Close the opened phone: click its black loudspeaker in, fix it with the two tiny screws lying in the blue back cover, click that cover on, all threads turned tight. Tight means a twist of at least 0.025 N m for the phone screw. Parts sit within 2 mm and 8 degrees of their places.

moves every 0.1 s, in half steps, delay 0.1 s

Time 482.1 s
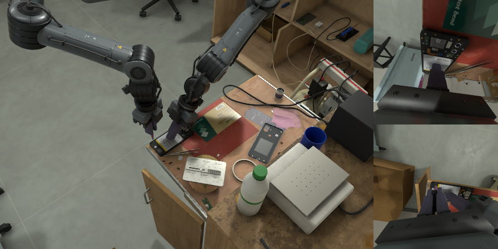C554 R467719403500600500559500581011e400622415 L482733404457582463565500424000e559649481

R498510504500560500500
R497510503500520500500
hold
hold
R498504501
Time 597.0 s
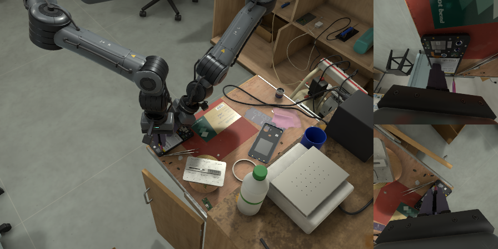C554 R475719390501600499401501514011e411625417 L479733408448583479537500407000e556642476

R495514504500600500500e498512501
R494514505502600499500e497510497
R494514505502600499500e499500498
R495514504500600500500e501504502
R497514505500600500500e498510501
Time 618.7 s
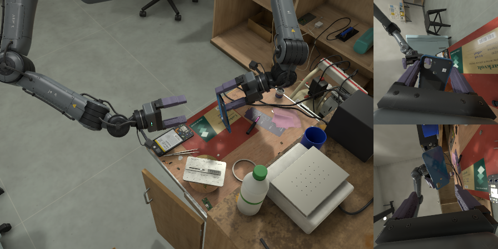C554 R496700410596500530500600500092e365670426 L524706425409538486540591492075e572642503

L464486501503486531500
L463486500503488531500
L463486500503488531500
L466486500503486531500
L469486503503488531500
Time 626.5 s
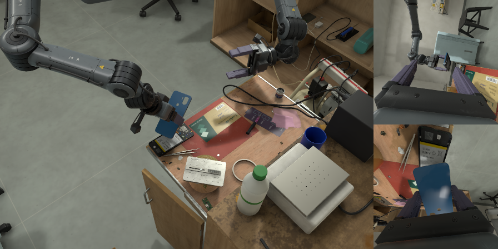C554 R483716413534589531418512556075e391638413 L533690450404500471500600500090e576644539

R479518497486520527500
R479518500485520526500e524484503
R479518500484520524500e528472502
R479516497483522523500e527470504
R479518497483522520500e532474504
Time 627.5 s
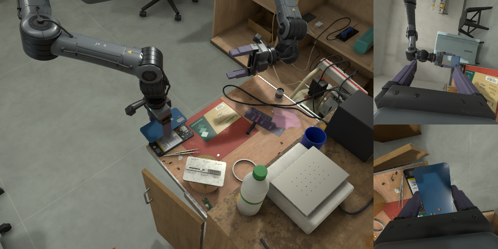C554 R473727412501600501440500580075e404632415 L533690450404500471500600500090e576644539

R500500500
hold
hold
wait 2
R511508482497502497500
R523516468495502494500
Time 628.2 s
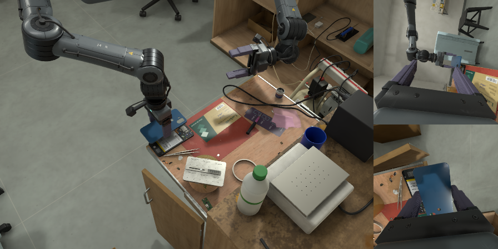C554 R474728411502600501440501580075e405632415 L533690450404500471500600500090e576644539

R526518465495500494500
R522518471495500494500
R514516480
R507514489
R503510495499500498500
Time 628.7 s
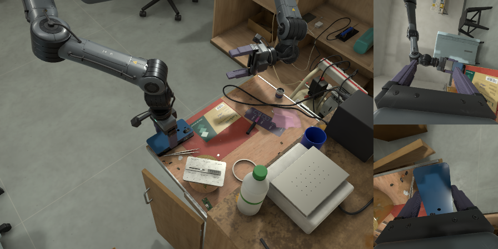C554 R479733404506600497441506580075e408635417 L533690450404500471500600500090e576644539

R503508497
R503504500
R506502500
hold
R504500499
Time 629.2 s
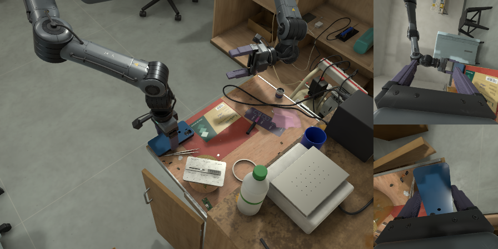C554 R480734403507600496441507580075e409636418 L533690450404500471500600500090e576644539

R503500500501500502500
R503502500503500503500
R500502500504500505500
R500502500502500506500
R500502500502500506500
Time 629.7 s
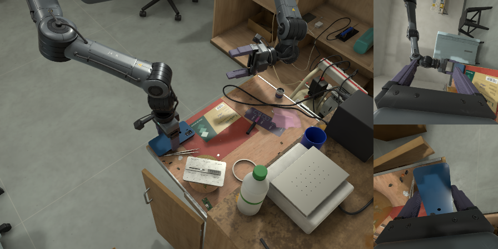C554 R481735403504600499440503580075e412636419 L533690450404500471500600500090e576644539

R500502500
R500502500501500502500
hold
hold
hold
R500504500
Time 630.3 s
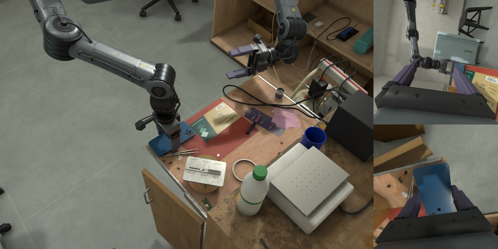C554 R481735403501600500440501580075e415637420 L533690450404500471500600500090e576644539

R500506500
R500504500
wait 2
R498510501
R497514503
R495518504
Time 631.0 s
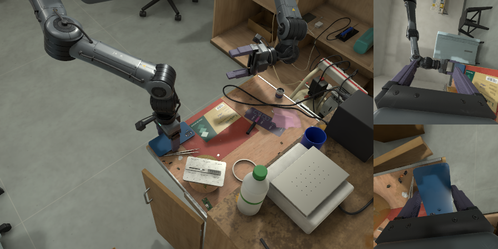C554 R481736403501600500440501580075e415637420 L533690450404500471500600500090e576644539

R494522505
hold
hold
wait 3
R495510504
R498502501
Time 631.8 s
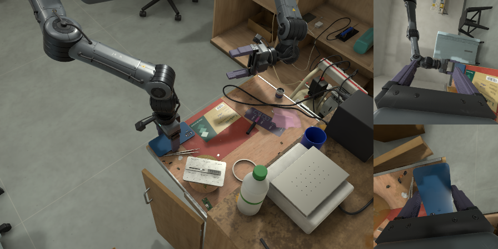C554 R481736403502600500440501580075e414637420 L533690450404500471500600500090e576644539

R500496500
R500492500
R502492499
hold
hold
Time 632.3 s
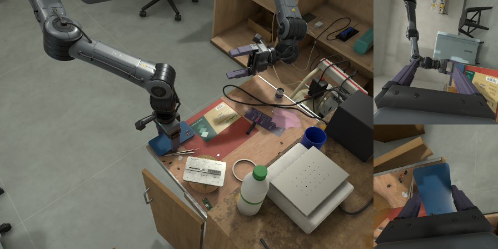C554 R481735403501600500440501580075e415637420 L533690450404500471500600500090e576644539

hold
hold
R500504500
R500506500500500500510
R500504500
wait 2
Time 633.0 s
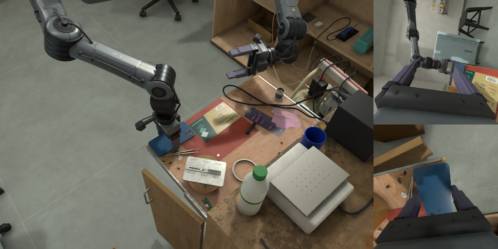C554 R481736403501600500440501580076e415637420 L533690450404500471500600500090e576644539

R500496500
R500476500
R498454504
R496440511e483456486
R494432518e487440485
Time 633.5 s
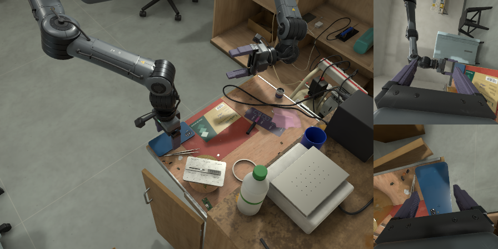C554 R481731404501600500440501580085e413634419 L533690450404500471500600500090e576644539

R492428525e487428488
R491432526e488426495
R493458516e493452498
Le502492499
hold
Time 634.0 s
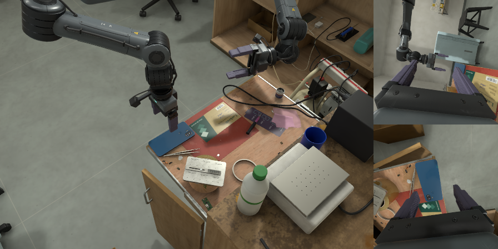C554 R479714409501600499440501580085e410617416 L533690450404500471500600500090e576644540

R503500500
hold
hold
hold
hold
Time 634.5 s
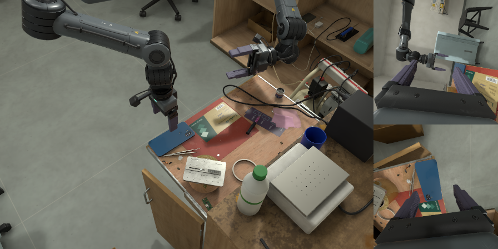C554 R479714409501600500440501580085e410617417 L533690450404500471500600500090e576643539

hold
hold
hold
hold
hold
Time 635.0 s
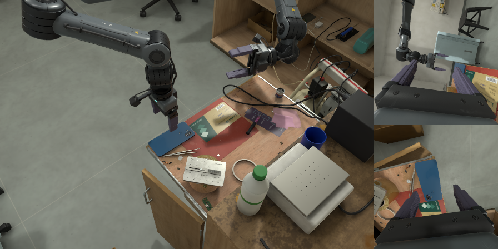C554 R479714409501600500440501580085e410617417 L533690450404500471500600500090e576643539

hold
hold
hold
hold
hold
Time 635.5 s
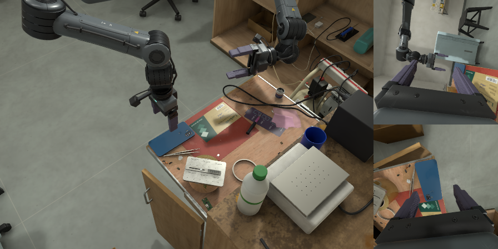C554 R479714409501600500440501580085e410617417 L533690450404500471500600500090e576643539

done
